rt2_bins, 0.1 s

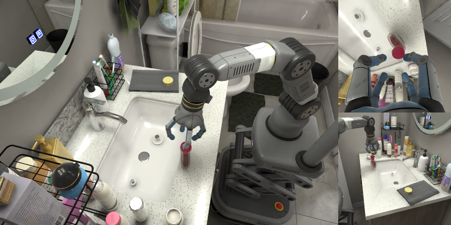R 392 283 323, 12 20 -97, -33 93 15, 51, tips 0 -32 123, 33 0 123, 0 32 123, -32 0 123. Camera 322 644 898, 19 -60 -78, -97 -26 -3

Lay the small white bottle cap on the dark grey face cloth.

0 145 128 129 132 126 125 159 128 127 128 131 128 129 128 130 128 125 128 129
